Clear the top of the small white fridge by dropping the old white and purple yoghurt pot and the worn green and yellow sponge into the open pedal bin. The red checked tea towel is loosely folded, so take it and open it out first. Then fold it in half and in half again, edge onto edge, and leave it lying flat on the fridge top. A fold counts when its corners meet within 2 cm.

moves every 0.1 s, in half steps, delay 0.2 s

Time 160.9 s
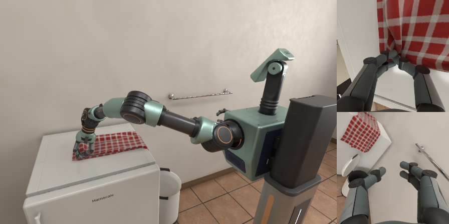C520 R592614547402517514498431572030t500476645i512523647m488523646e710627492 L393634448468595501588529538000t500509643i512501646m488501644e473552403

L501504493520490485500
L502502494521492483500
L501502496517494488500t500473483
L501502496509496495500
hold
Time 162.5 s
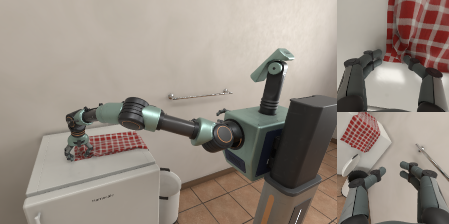C520 R592614547402517514498431572030t500476645i512523647m488523646e710627492 L391634446481596520587507549055t500537644i512467647m488463646e471556402

L497504495t500504501m500503500
L495504496t500501501
L495504496t500498501
L497504495t500496501
L495502493t500494501
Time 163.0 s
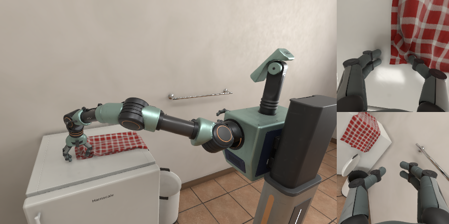C520 R592614547402517514499431572030t500476645i512523647m488523646e710627492 L389633445481596520587506549060t500544645i512467647m488467647e471557404

L495504493t500493501
L495504493t500493500
L495504493t500493500
L494504495t500494500
L495502496t500495500
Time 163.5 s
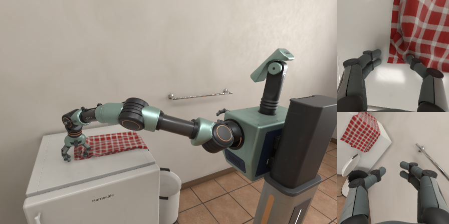C520 R592614547402517514498431572030t500476645i512523647m488523646e710627492 L388633445481596520587506549053t500537646i512467647m488467647e471558405

hold
Lt500497499
Lt500498499
Lt500499499
hold
L501500496t500501500
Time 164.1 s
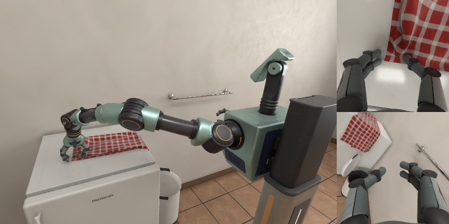C520 R592614547402517514498431572030t500476645i512523647m488523646e710627492 L387634444481596520587507549048t500532645i512467647m488467647e471558405

L498500493497500503500
L495500491498498506500t500501501
L488500486495496509500t500501501
L482500481494496511500
L479500478492496514500
L476500476490496515500
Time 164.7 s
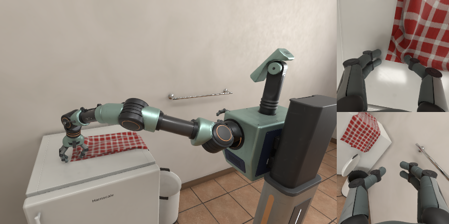C520 R592614547402517514498431572030t500476645i512523647m488523646e710627492 L386633443478596518586511550050t500534646i512467647m488467647e471558404

L476500473490496515500
L474500472492496517500
L474498472491496518500
L477498471489496517500
L474498472490494515500t500498499
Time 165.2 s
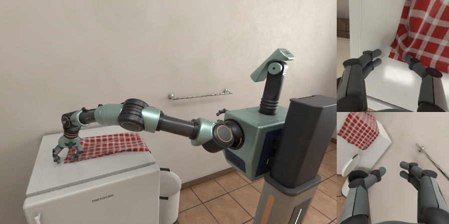C520 R592614547402517514498431572030t500476645i512523647m488523646e710627492 L379632436464593510581526552051t500535646i512467647m488467647e471558400

L476496473493496512500
L476496476495498509500
L478496477
L484494482
L490496487
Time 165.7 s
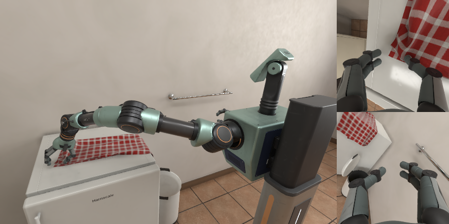C520 R592614547402517514498431572030t500476645i512523647m488523646e710627492 L372631430455589503577537553049t500533645i512467647m488467647e470559400

L495496493
hold
Lt500500501
hold
Lt500500501
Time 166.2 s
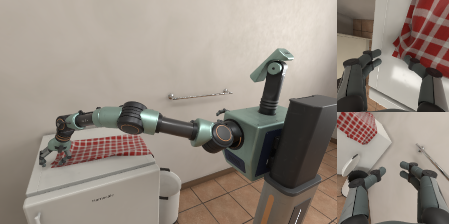C520 R592614547402517514498431572030t500476645i512523647m488523646e710627492 L370631428455589503576537553049t500533645i512467647m488467647e470560402

L501500498
hold
hold
L501502498
hold
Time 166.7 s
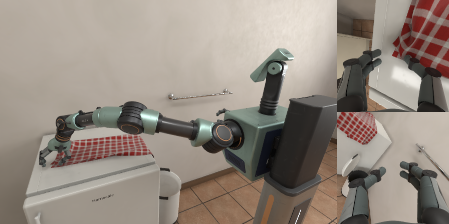C520 R592614547402517514498431572030t500476645i512523647m488523646e710627492 L370631428455589503576537553049t500533646i512467647m488467647e470560402

Lt500501499
hold
L500490497503496503500
L503470497509492508500
L506452502517486514500
L514444514522482518500
L522450530523480519500
L530460549523480519500
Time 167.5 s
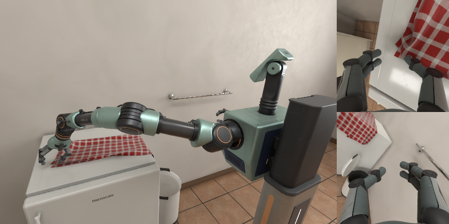C520 R592614547402517514498431572030t500476645i512523647m488523646e710627492 L370625428449586507570537561051t500535645i512467647m488467647e472558390

L530470555522480518500
L531474553522482518500
L527478543519486515500
L522480533517488511500
L512486520509492508500
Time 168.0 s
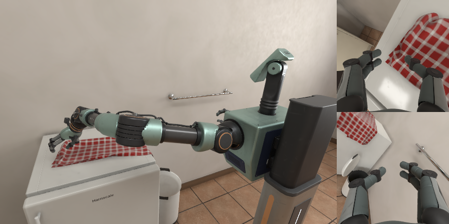C520 R592614547402517514498431572030t500476645i512523647m488523646e710627492 L377616441435574513553532579051t500535645i512467647m488467647e474565379

L507494508
hold
hold
hold
hold
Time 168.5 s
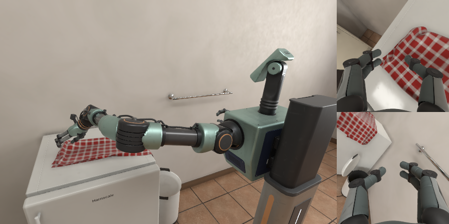C520 R592614547402517514498431572030t500476645i512523647m488523646e710627492 L379614445431571514547530583051t500535645i512467647m488467647e474565379

hold
L503502497
L505508494502498501500
L508514493502496501500
L508518496503494503500
L512520502505494504500
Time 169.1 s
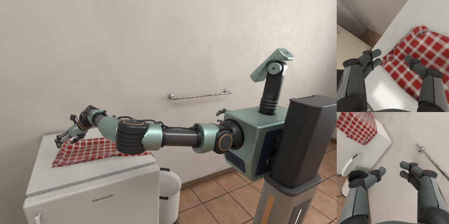C520 R592614547402517514498431572030t500476645i512523647m488523646e710627492 L379616445431571514547530583051t500535645i512467647m488467647e473569378

Re500502500 L514520508508492506500e499582492
L516516518509492508500e500588503
L517512529511490509500e500590510
L521502538512490510500
L523492544514490511500
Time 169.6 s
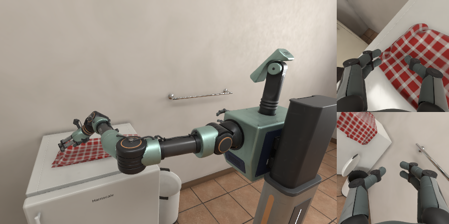C520 R592614547402517514498431572030t500476645i512523647m488523646e710627493 L382621447427567513540526588051t500535645i512467647m488467647e473588377

L523488544514490511500
L522482543514490511500
L520478539512492510500
L516480528509494508500
L510486516506496505500
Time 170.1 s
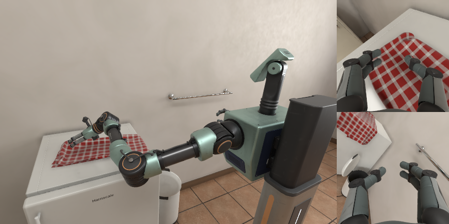C520 R592614547402517514498431572030t500476645i512523647m488523646e710627492 L387619459420558514529518594051t500535645i512467647m488467647e475605386

L505492507
L503496500
hold
hold
hold
hold
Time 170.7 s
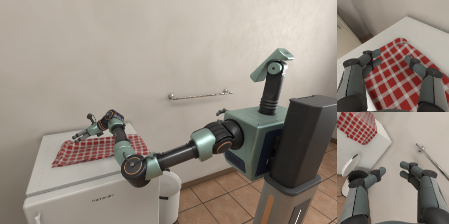C520 R592614547402517514498431572030t500476645i512523647m488523646e710627492 L388616463418555514527516595051t500535645i512467647m488467647e475607389

hold
L501498498
hold
L501498498
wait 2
L503520500
L506542499
L507554501
L507552501
L504548501
L503538500
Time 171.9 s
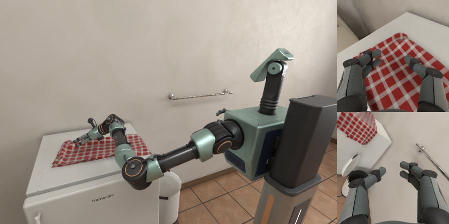C520 R592614547402517514498431572030t500476645i512523647m488523646e710627492 L389625463418555514527516595051t500535645i512467647m488467647e477611388

L503528500
L503518500
L501508498
L501502498
hold
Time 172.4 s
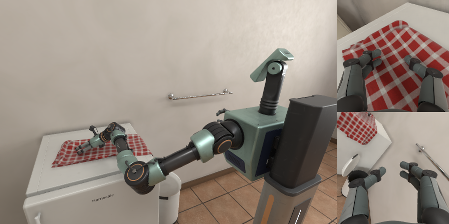C520 R592614547402517514498431572030t500476645i512523647m488523646e710627492 L389634463418555514527516595051t500535645i512467647m488467647e478615388

Lt500499501
hold
L497500495
L489502488499498502500
L480502484
L473502479500496500500
L467502474500496500500
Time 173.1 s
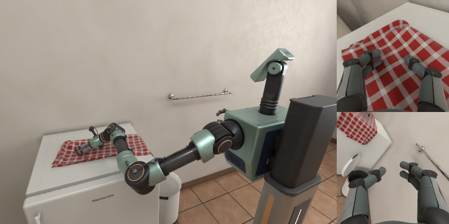C520 R592614547402517514499431572030t500476645i512523647m488523646e710627492 L388634462417554514526515595050t500534646i512467647m488467647e478614388

L464502471499496502500
L463502470499496502500
L460502470499494502500
L460502470
L460502470499496502500
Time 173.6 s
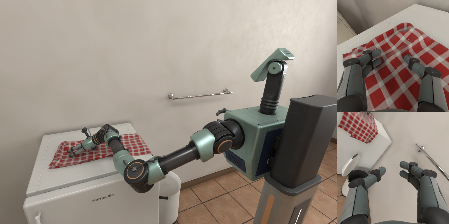C520 R592614547402517514498431572030t500476645i512523647m488523646e710627492 L379634456417554512523515596050t500534646i512467647m488467647e477612388

L461502469500496503500
L461502469500494503500
L461502469499494502500
L460502470499496502500t500500499
L460502470499496502500
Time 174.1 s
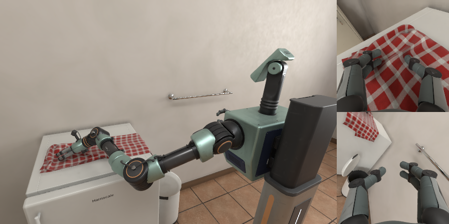C520 R592614547402517514498431572030t500476645i512523647m488523646e710627492 L369634449415552509519515597050t500534646i512467647m488467647e476611390

L460502470499494502500
L463502470
L464502471499496502500
L467502474499496502500
L470502476499496502500
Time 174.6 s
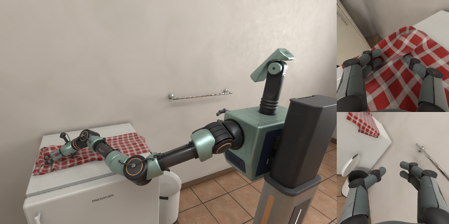C520 R592614547402517514498431572030t500476645i512523647m488523646e710627492 L359634442415552506516515598051t500535645i512467647m488467647e475611396

L475502480499496502500t500499501
L481502485
L490502490499498502500
hold
hold
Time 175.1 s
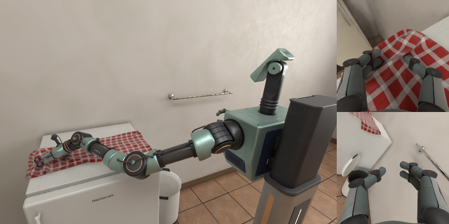C520 R592614547402517514498431572030t500476645i512523647m488523646e710627492 L353634438414551504514515598050t500534645i512467647m488467647e474610400

hold
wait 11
L501496496498500499500t500499500i500501500m500501500
L505470497495504493500t500494499i500504499m500504499
L514438498492510488500t500481495i500515497m500515497
L539420506487516482500t500469488i500524493m500524493
